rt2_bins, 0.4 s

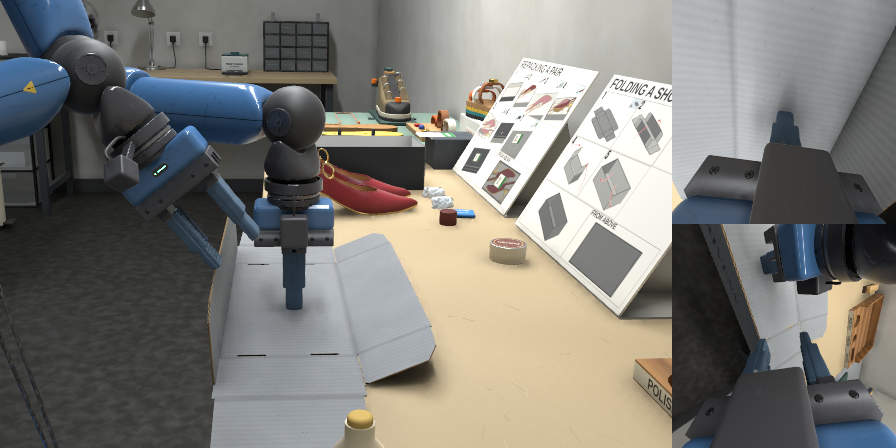R 439 -109 916, 62 0 -78, 78 1 62, 42. L 510 -12 814, 1 0 -100, -100 1 -1, 0. Camera 493 -896 1158, 7 96 -27, 100 -7 2

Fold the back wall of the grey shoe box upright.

0 179 138 137 128 172 128 1 133 154 138 128 80 129 255
